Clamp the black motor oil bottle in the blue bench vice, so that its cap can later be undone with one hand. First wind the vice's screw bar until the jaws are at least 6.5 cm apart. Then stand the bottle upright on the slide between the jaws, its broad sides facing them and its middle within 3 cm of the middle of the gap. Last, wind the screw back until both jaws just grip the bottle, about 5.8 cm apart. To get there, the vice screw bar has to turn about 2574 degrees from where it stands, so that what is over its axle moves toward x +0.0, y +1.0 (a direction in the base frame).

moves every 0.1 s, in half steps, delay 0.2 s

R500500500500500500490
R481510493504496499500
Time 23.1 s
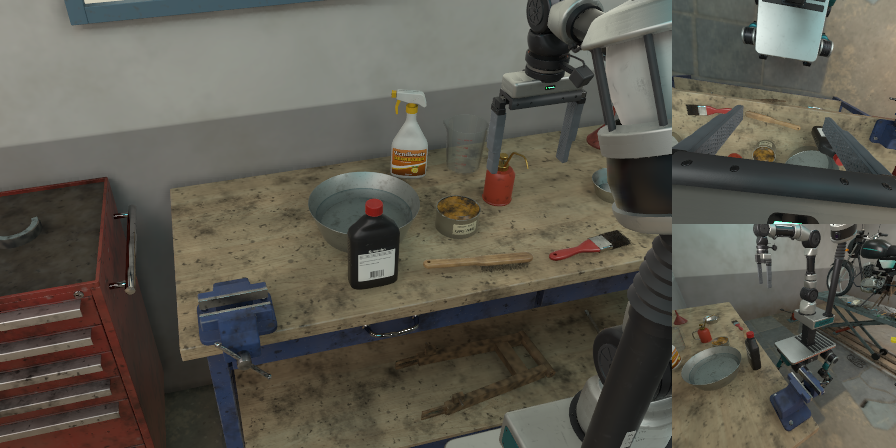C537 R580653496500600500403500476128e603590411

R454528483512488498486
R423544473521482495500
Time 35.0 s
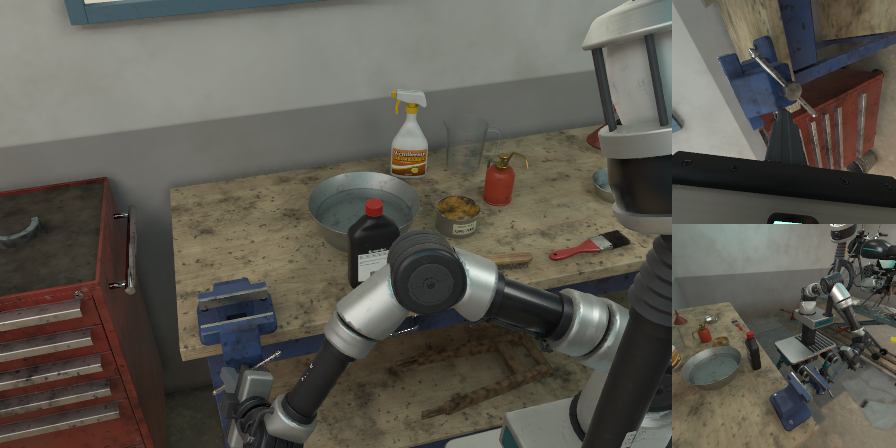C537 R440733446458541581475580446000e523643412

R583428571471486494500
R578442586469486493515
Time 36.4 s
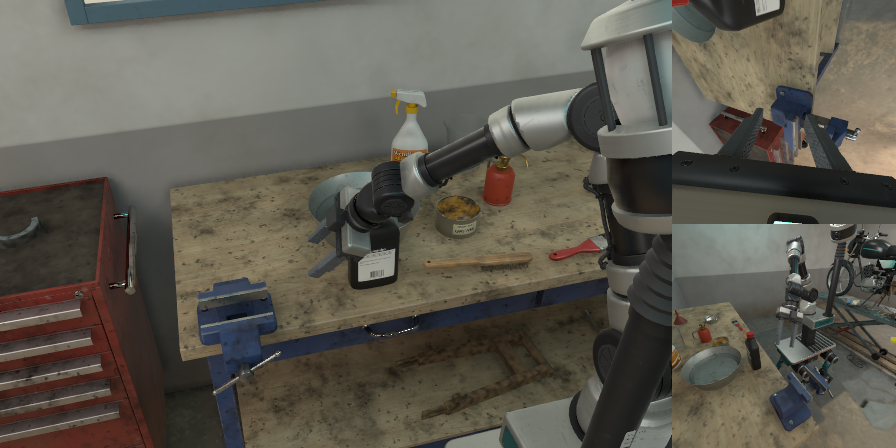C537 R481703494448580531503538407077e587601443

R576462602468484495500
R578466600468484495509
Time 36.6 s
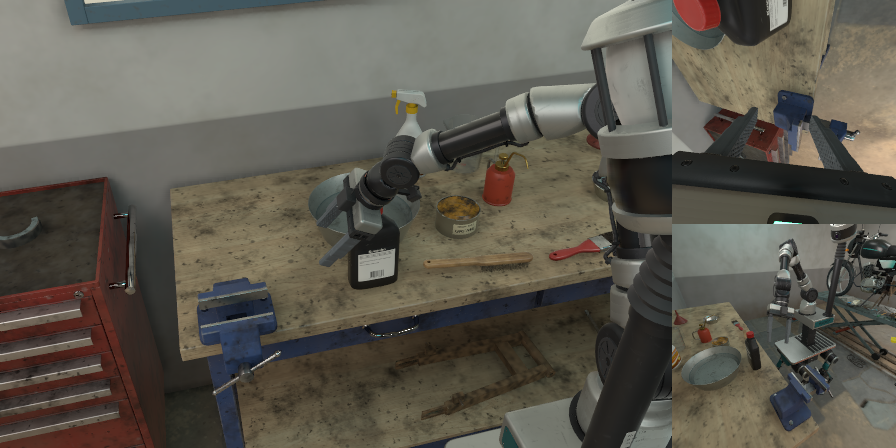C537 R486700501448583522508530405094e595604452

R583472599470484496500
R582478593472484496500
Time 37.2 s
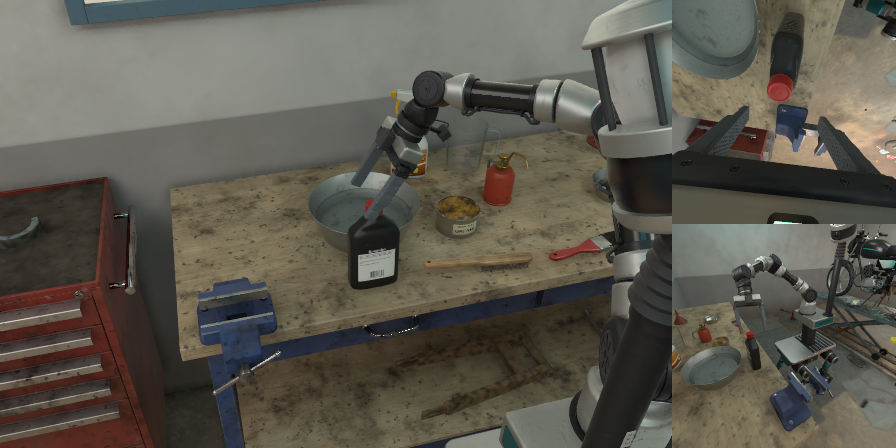C537 R507692526451587492522504403110e610625475

hold
hold
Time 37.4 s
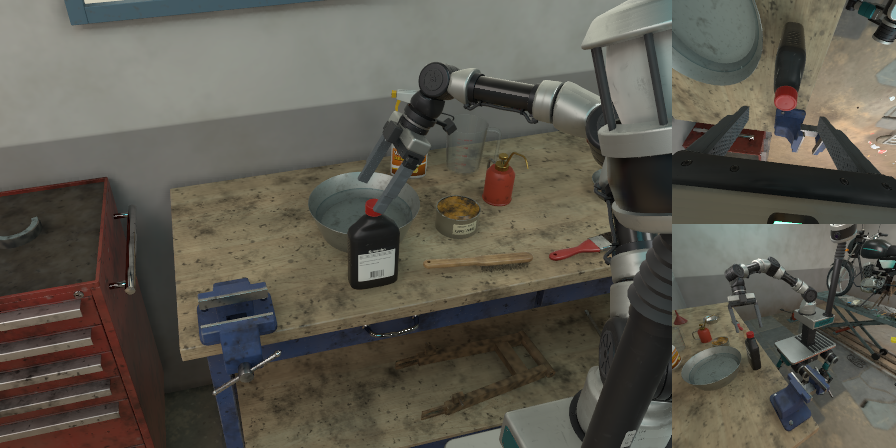C537 R510692529451586488524500403110e610629478

R500538500
R500576500500500500489
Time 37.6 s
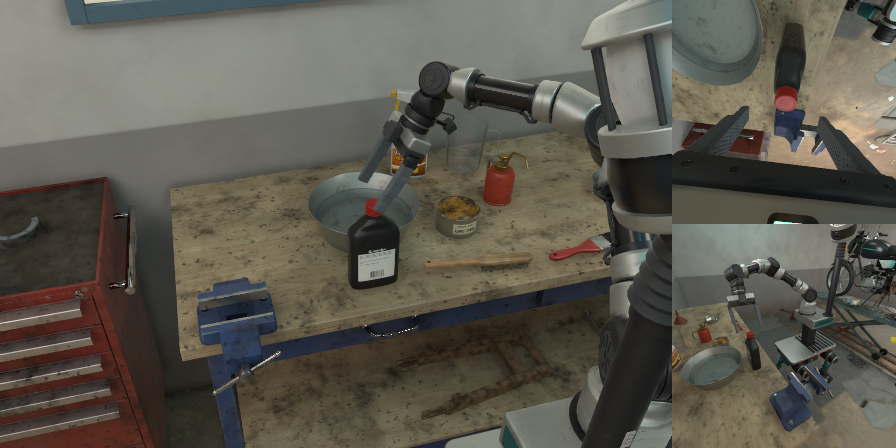C537 R510692529451586488524500403110e610630478

R500606500e513538522
R500610502500500500485e511542524
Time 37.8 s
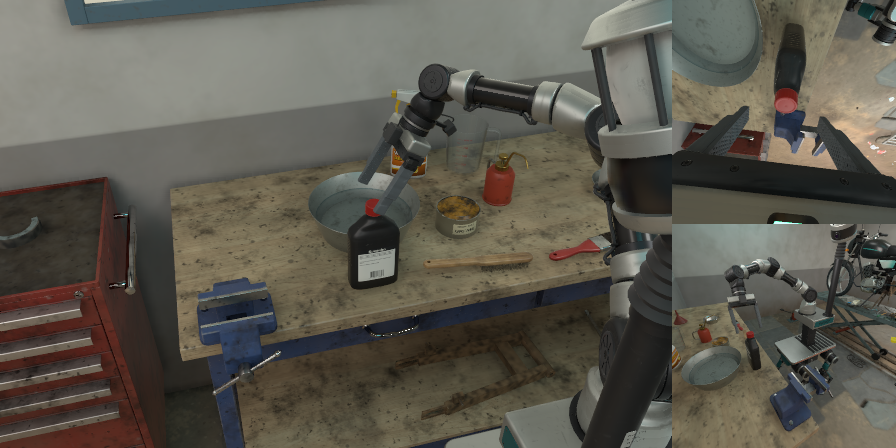C537 R510695529451587488524500403110e610630479

R500604500e509540522
R500596500500500500494e505536519
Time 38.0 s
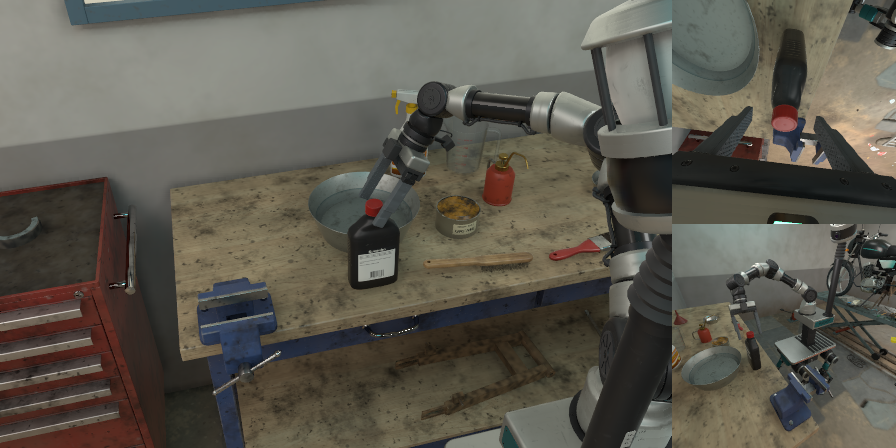C537 R510705529451586488524500403091e611633480

R500582500e504534517
R500566500e502528512
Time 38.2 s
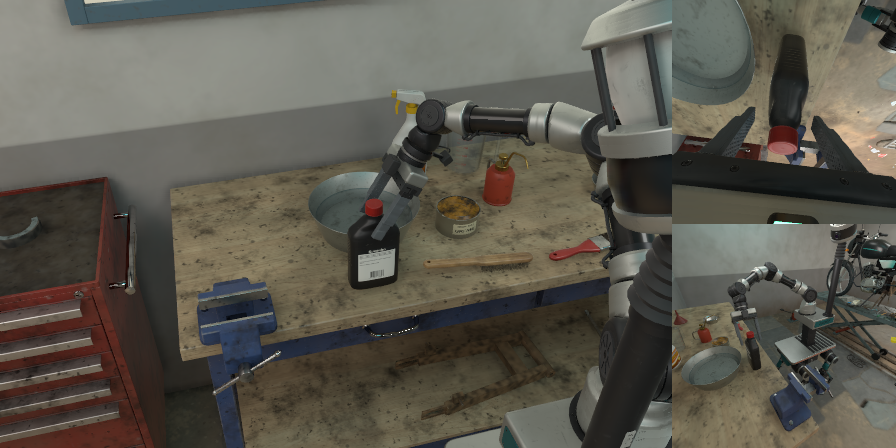C537 R510714530451586488524500403085e611637483

R500542500e501516506
Re502506502
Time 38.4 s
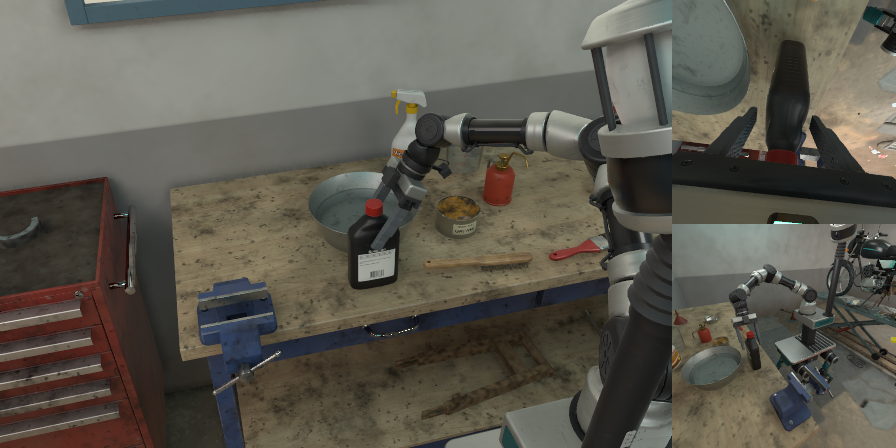C537 R510721530451586488524500403085e612640484

hold
R500500500500502500460
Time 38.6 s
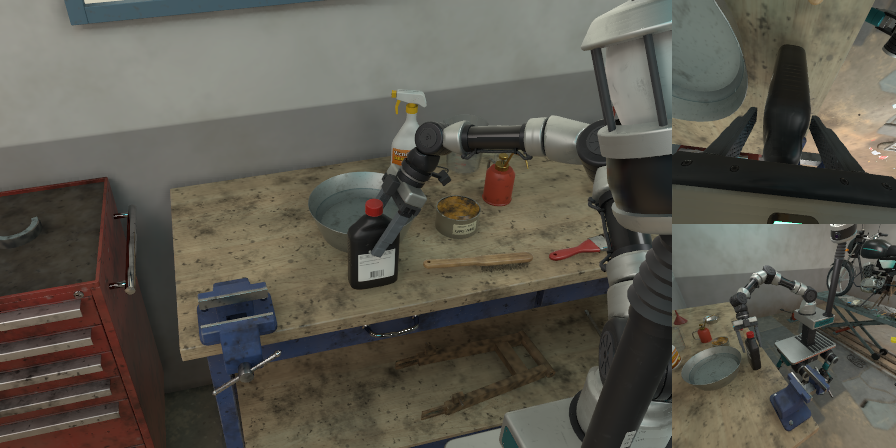C537 R510725529451586488524500403085e612642485

R500500500500500500460
R500500500500500498460
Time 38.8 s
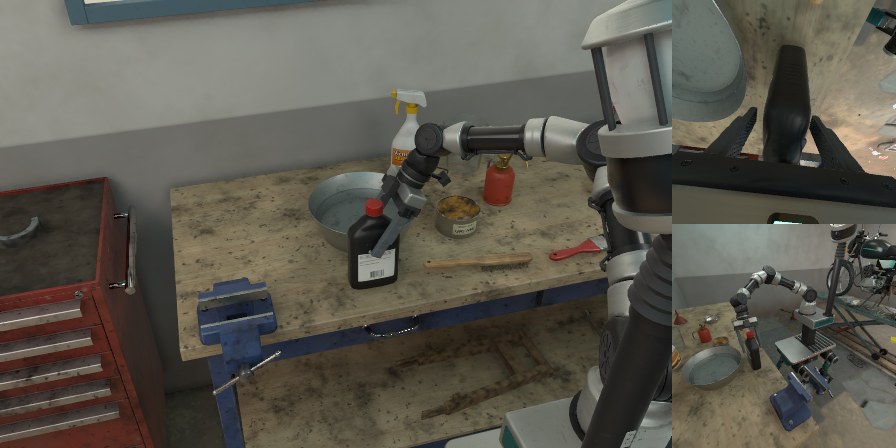C537 R510725529451586488524500403085e612642485

R500500500500500500460
R500500500500500500490
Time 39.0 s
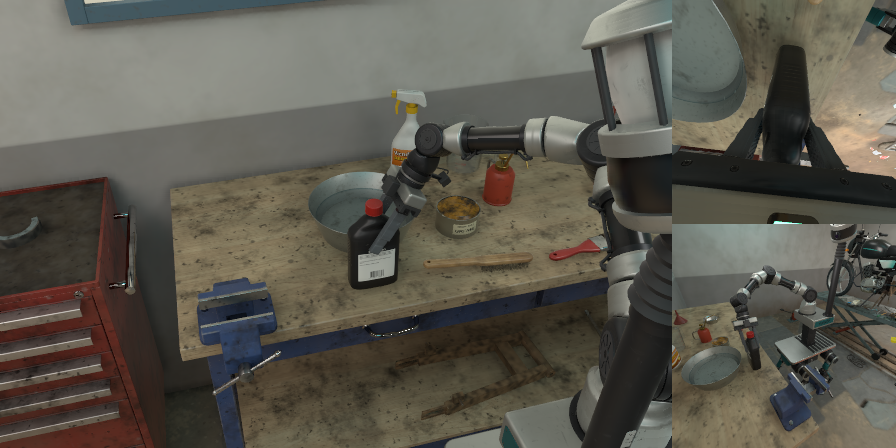C537 R510725529451586488524500403057e612642485

R500500500500500500490
R500500500500500498490
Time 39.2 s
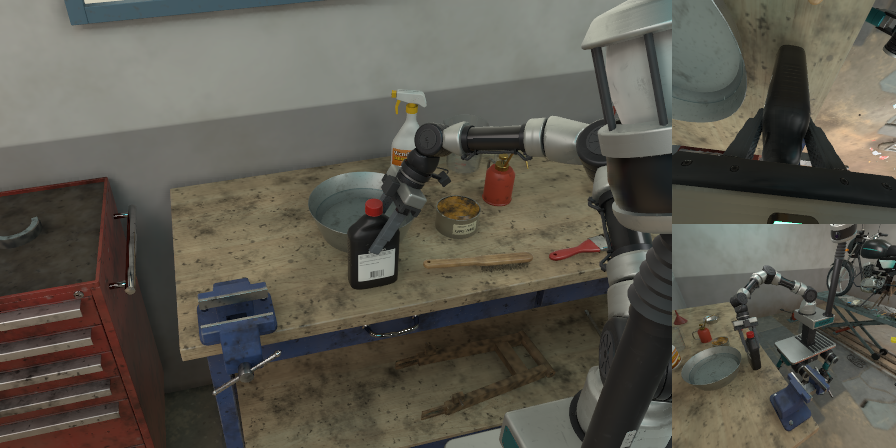C537 R510725529451586488524500403057e612642485

hold
hold
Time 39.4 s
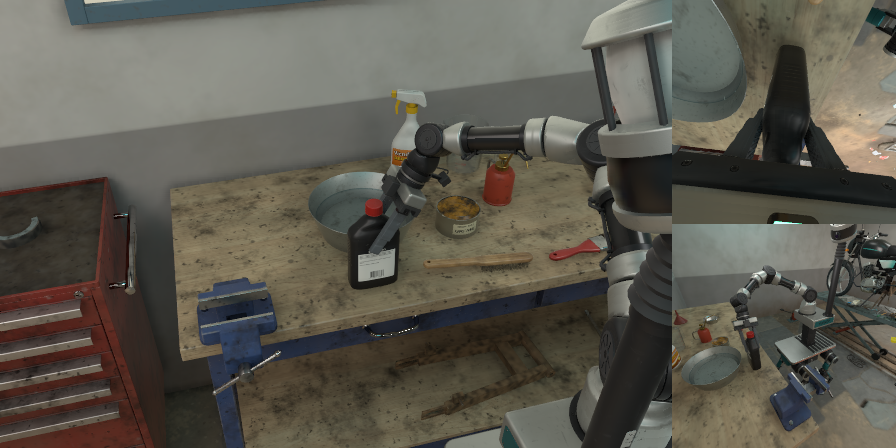C537 R510725529451586488524500403057e612642485

hold
hold
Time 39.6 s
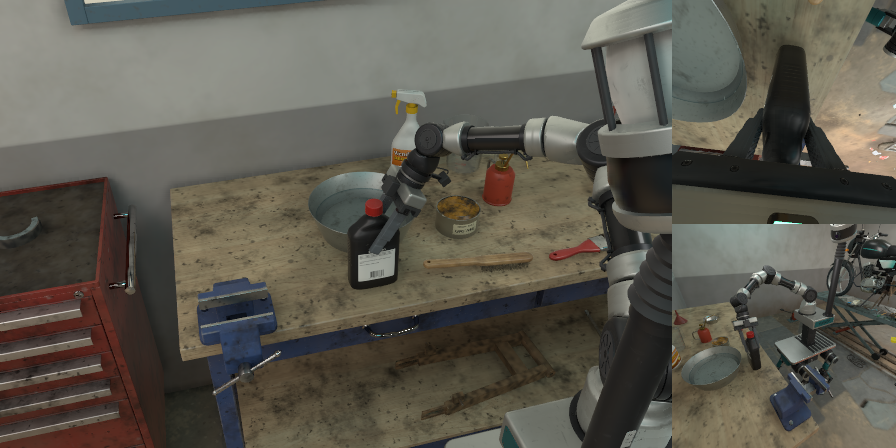C537 R510725529451586488524500403057e612642485

R500462500
R500424500
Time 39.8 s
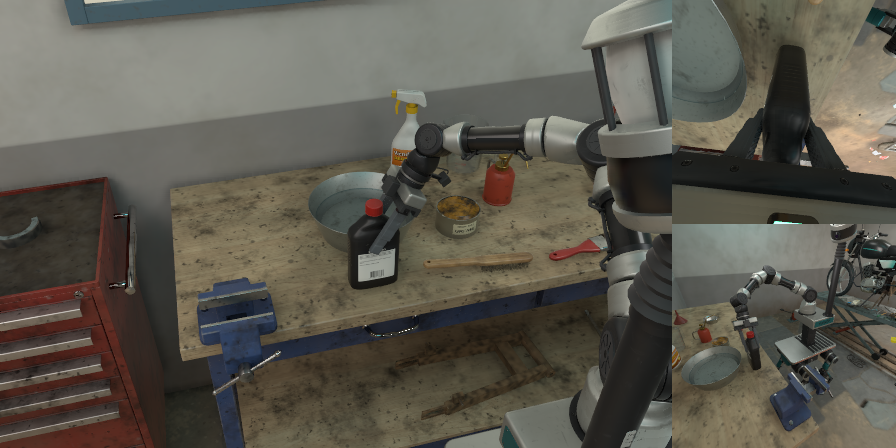C537 R510725529451586488524500403057e612642485

R496382499
R495364495502500502500
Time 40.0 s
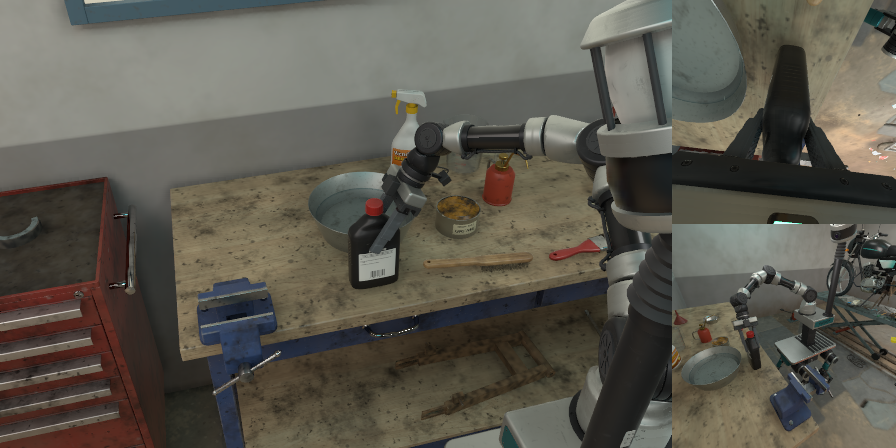C537 R510723529452587487524499403057e612642485

R483364489e490454474
R469368477
